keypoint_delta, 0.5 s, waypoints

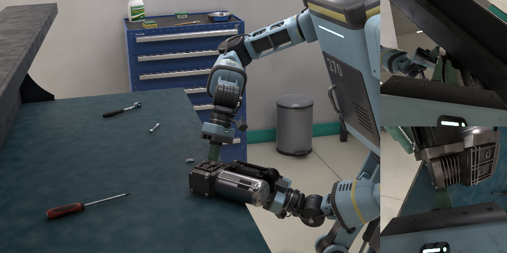R 27 659 1464, -26 91 -33, -52 -42 -74, 0. L 125 692 1425, -88 -37 28, -38 20 -90, 9. Base. Camera 697, -2 34 94, 100 5 0

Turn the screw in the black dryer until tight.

R500500499 L501498504491526507510468489 B500500500
